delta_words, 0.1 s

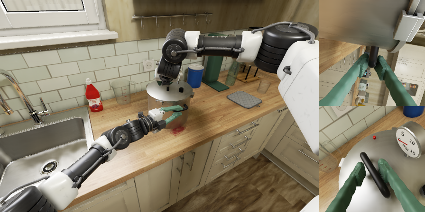R 25 350 696, -4 63 77, 99 10 -3, 26. L 91 429 555, 78 7 62, 6 -100 4, 13. Camera 589, 0 59 81, 100 0 0

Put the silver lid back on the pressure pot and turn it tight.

R left 1 down 8 near 5 tipnear 1 ccw 2 open 16 L right 7 away 3 tipaway 0 open 33
